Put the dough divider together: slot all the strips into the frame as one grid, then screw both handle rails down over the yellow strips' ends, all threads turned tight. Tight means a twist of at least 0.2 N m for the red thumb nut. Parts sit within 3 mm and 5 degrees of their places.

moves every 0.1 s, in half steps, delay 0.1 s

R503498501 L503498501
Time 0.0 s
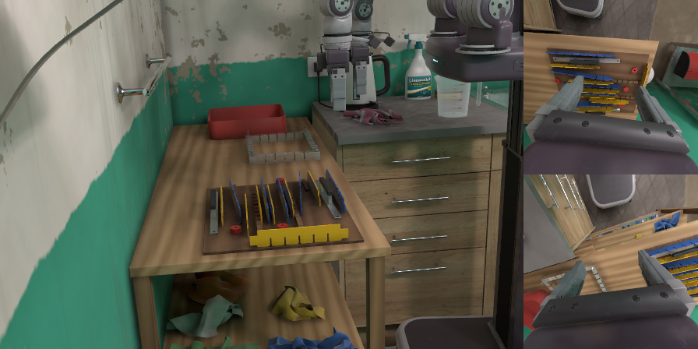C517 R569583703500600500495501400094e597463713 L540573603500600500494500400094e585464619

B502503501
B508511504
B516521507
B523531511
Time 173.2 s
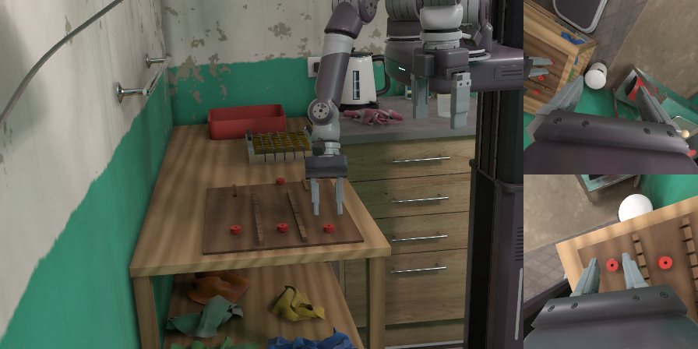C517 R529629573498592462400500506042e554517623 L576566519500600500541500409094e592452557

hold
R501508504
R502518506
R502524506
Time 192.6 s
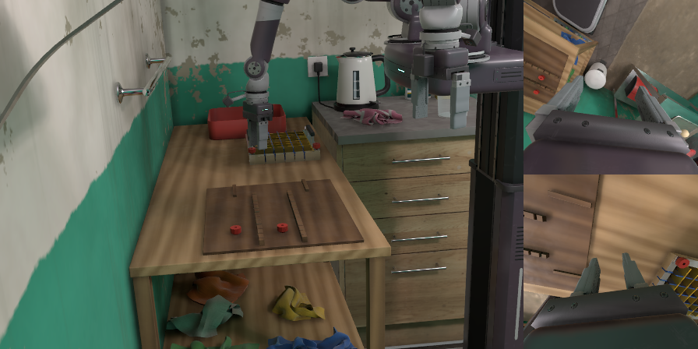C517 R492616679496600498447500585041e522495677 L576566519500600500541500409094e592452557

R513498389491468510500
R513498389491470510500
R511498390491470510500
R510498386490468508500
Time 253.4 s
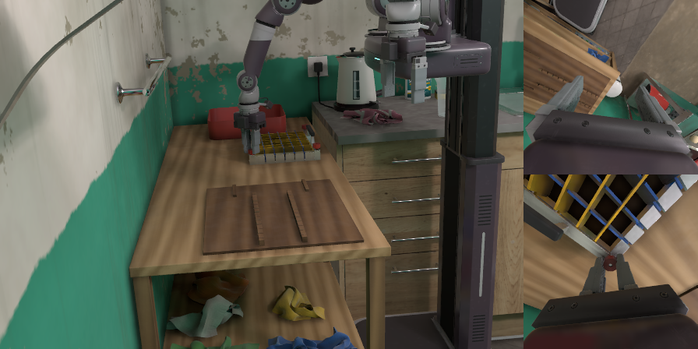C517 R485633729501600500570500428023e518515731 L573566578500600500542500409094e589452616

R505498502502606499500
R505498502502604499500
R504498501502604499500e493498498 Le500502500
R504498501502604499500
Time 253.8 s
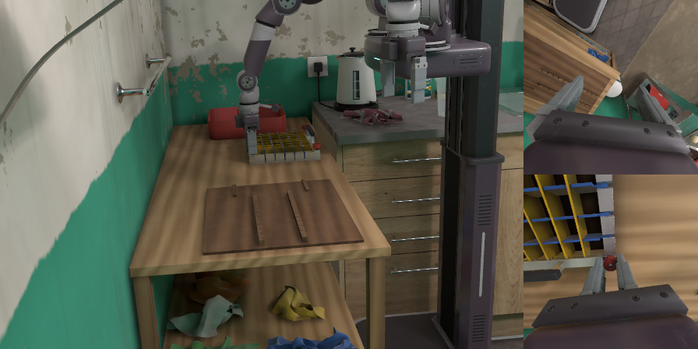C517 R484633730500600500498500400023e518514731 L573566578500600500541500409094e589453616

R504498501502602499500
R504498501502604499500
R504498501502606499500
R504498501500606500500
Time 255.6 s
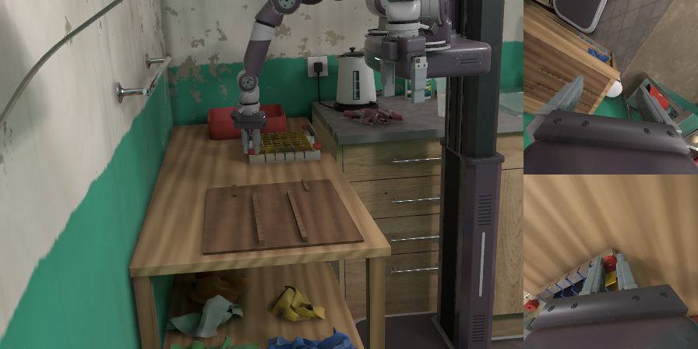C517 R485633730500600501405500531024e518514731 L573566578500600500541500409094e589453616

hold
R503498501500528500500
R503498501500550500500
R503498501500540500500
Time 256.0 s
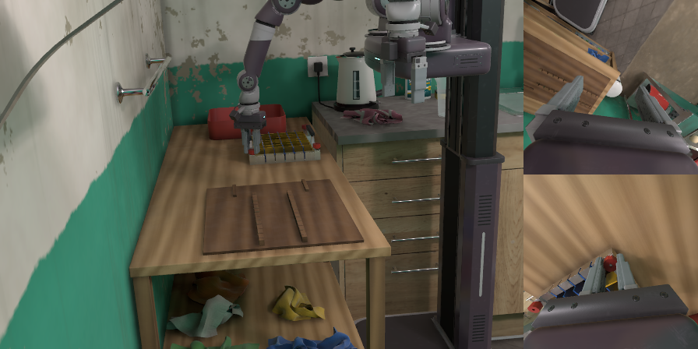C517 R485633729500600501409500542024e518514731 L573566578500600500542500409094e589453616

hold
hold
R503498501500536500500
R503498501500566500500
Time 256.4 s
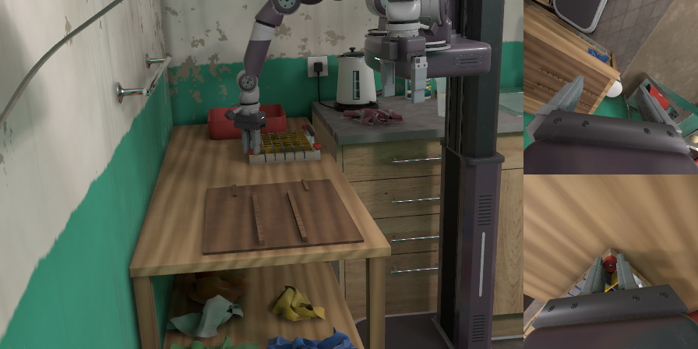C517 R485633729500600501416500554025e518514731 L573566578500600500542500409094e589453616

R503498501500550500490
R503498501500518500490
R503498501500504500490
hold
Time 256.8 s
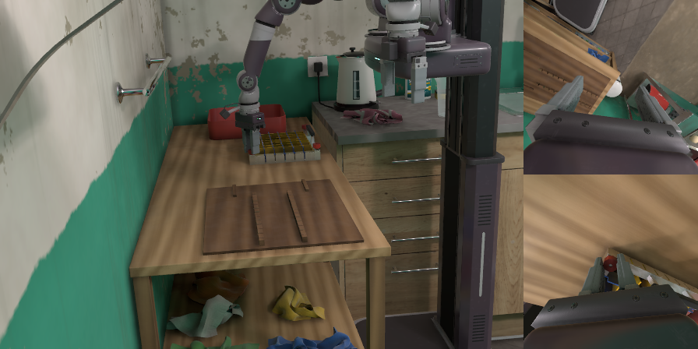C517 R485633730501600501435500576025e518514731 L573566578500600500541500409094e589453616

hold
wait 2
R503498501500508500500
R503498501500514500500
R503498501500512500500
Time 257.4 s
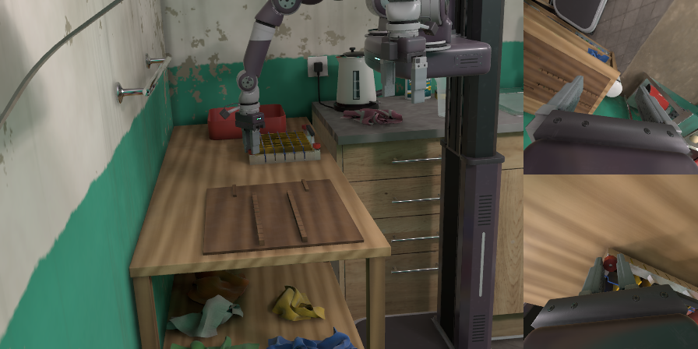C517 R485633730501600501436500577025e518514731 L573566578500600500542500409094e589453616

hold
hold
R503498501498508501500
R503498501498516501500
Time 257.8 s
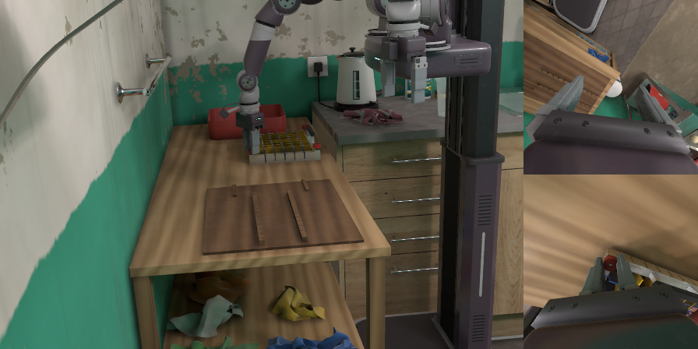C517 R485633730501600501440500580025e518514731 L573566578500600500542500409094e589453616

R503498501500512500500
hold
hold
R502498499500520500500
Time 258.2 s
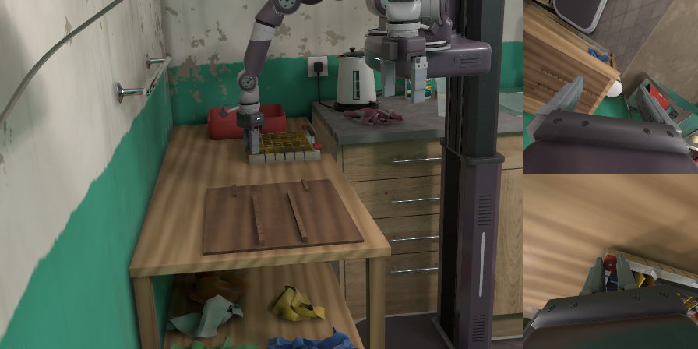C517 R485633730501600501446500584024e518514731 L573566578500600500542500409094e589453616

R502498499500536500500
R503498501500526500500
hold
R503498501500504500500
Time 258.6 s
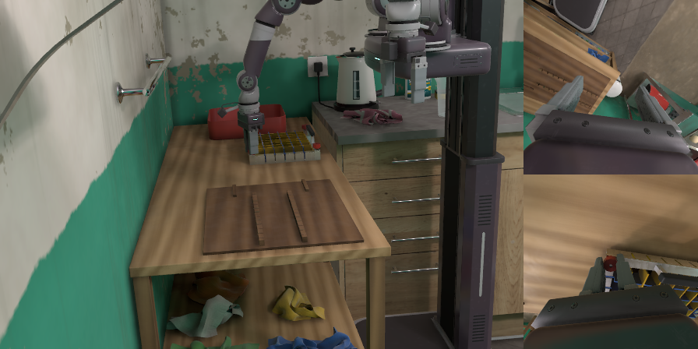C517 R485633730501600501460500592024e518514731 L573566578500600500542500409094e589453616

hold
hold
R503498501500512500500
R503498501500520500500
R503498501500516500500
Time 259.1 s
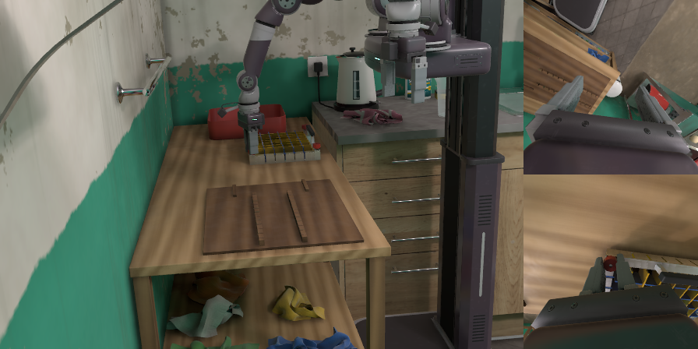C517 R485633730501600501463500593024e518514731 L573566578500600500542500409094e589453616

hold
hold
R503500501500502500510
R503500501500502500508
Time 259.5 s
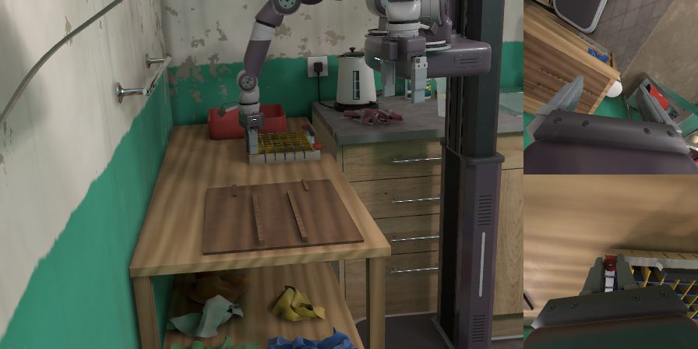C517 R485633730501600501469500595024e518514731 L573566578500600500541500409094e589453616

hold
hold
R501496502
R501486502
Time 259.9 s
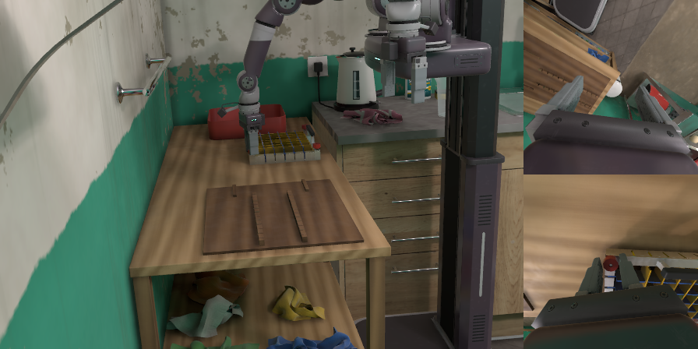C517 R485633730501600501469500595032e518514731 L573566578500600500541500409094e589453616

R501470502
R501448504
R502432512500496500500
R501438538500486500500
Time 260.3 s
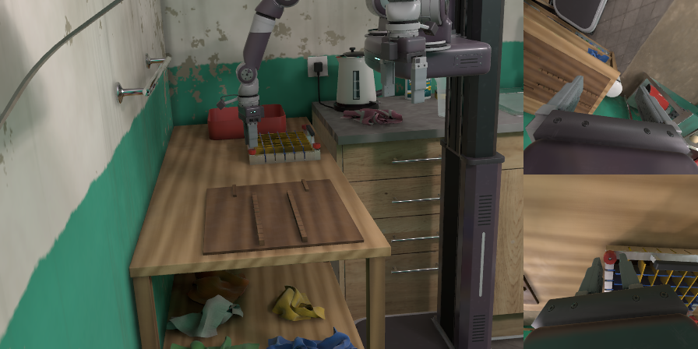C517 R485623731500600501468499595032e519505732 L573566578500600500542500409094e589453616

R498456566500476500500
R496478591500470500500
R495494599499466498500
R495500604499464498500
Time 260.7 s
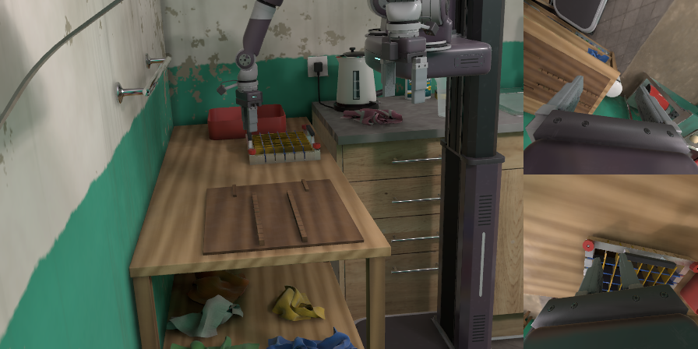C517 R484617748500600500449500586032e520501743 L573566578500600500542500409094e589453616

R497500603500464500500
R497498603501464502500
R496498601501464502500
R496498601502464499500
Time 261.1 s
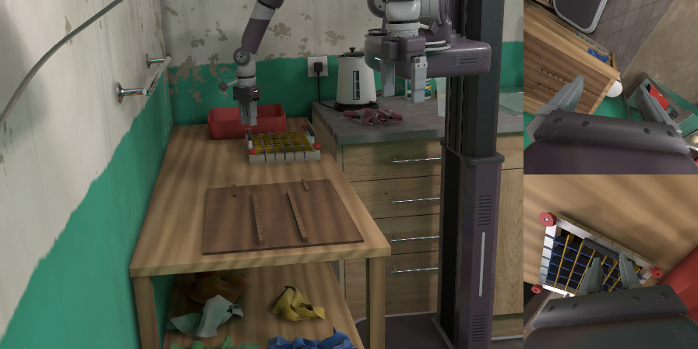C517 R483617770500600499428501569032e521504758 L573566578500600500542500409094e589453616

R496498601502464499500
R495500599503464501500
R496506595501468502500
R499522575500474500500
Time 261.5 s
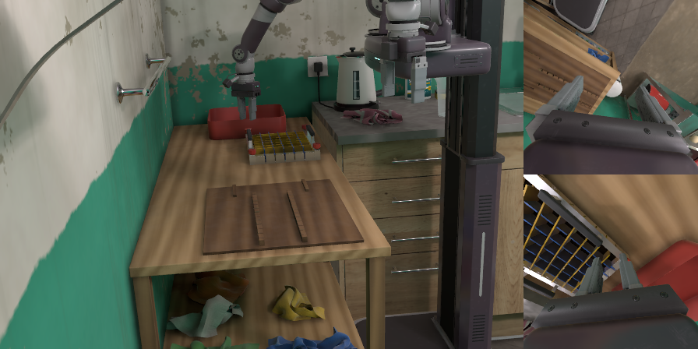C517 R482618791501600500413501549032e524510770 L573566578500600500542500409094e589453616

R500538553502480499500
R499536526503490501500
R499526509
R502514499
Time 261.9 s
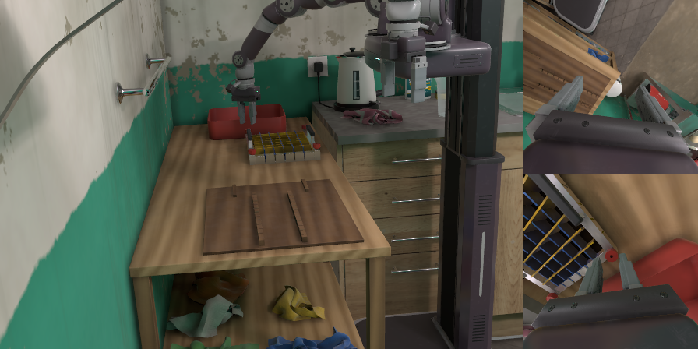C517 R481624798501600500409501541032e525519773 L573566578500600500542500409094e589453616

hold
hold
hold
hold
hold
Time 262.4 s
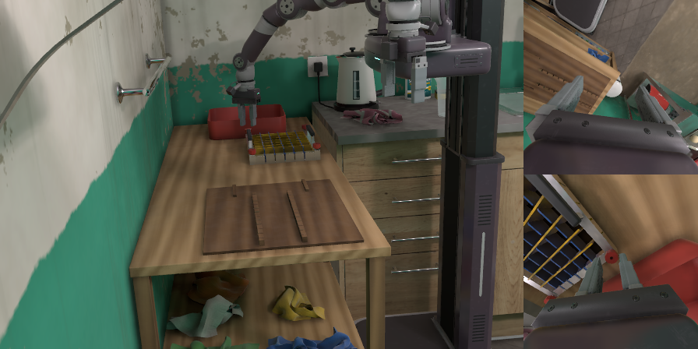C517 R481626798501600500409500541032e525521773 L573566578500600500541500409094e589453616

R501498497
hold
hold
hold
R500504500
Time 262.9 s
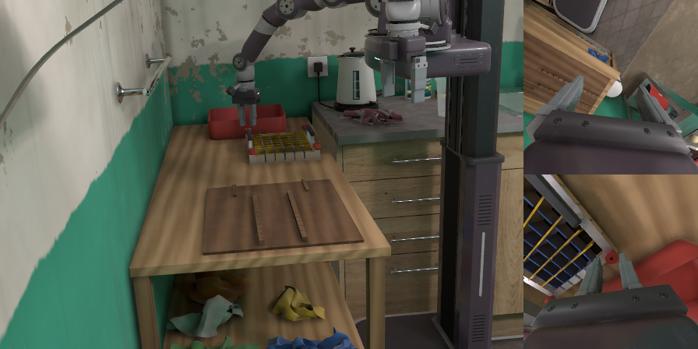C517 R481626798501600500409500541032e525521773 L573566578500600500542500409094e589453616

R500512500
R500520500
R501522502
R503520501
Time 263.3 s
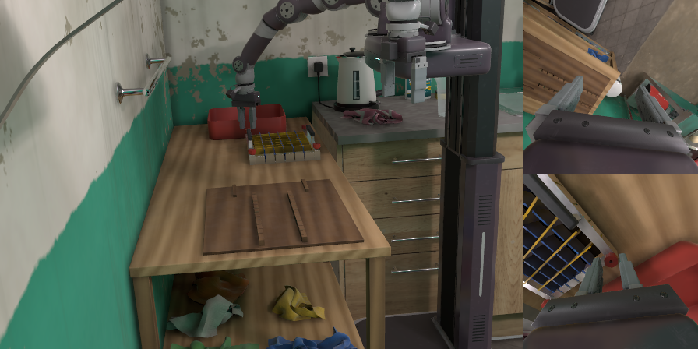C517 R481629798501600500409501541032e525524773 L573566578500600500542500409094e589453616

R502514499500492500500
R500506500500454500500
R502500499500412500500
R502498499501392502500
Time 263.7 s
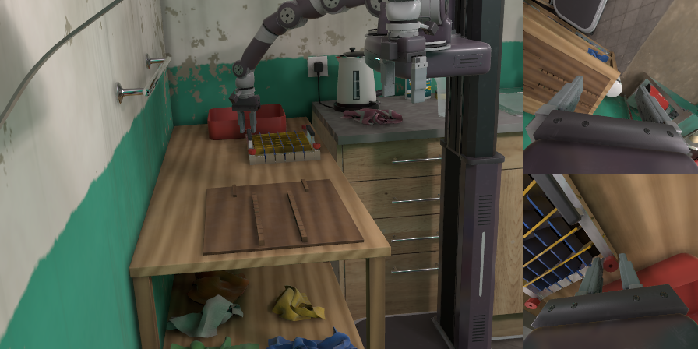C517 R481632798501600500402501519032e525528773 L573566578500600500542500409094e589453616

R502498499500390500500
R502498499500388500500
R502498499500390500500
R502498499500388500500
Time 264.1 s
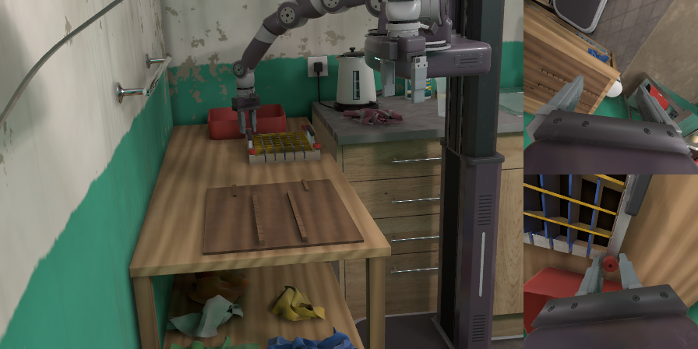C517 R481632798501600501426501433032e525528773 L573566578500600500542500409094e589453616

R502498499500388500500
R502498499500388500500
R503496501500390500500
R502498499500390500500
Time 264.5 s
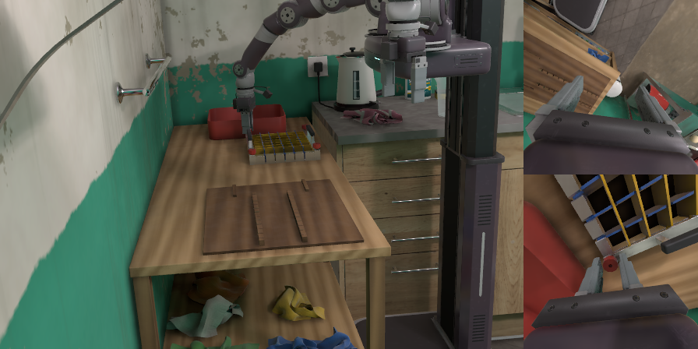C517 R481632798501600501500501400032e525528773 L573566578500600500542500409094e589453616

R502498499500390500500
R502498499500390500500
R502498499500390500500
R502498499500390500500
